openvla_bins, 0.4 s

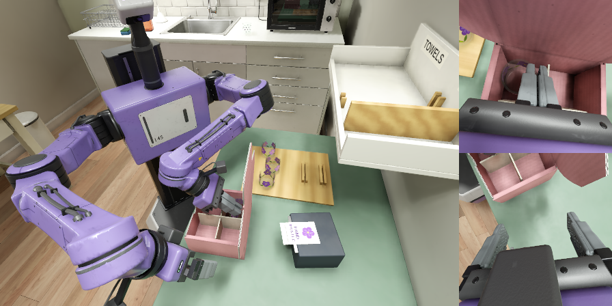R -81 214 467, 34 44 83, 88 16 -45, 94. L 17 159 654, 73 58 36, -18 68 -71, 6. Base. Camera 1418, -6 -73 -68

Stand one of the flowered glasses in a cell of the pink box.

128 128 128 128 128 128 255 129 131 130 128 128 128 0 128 128 128
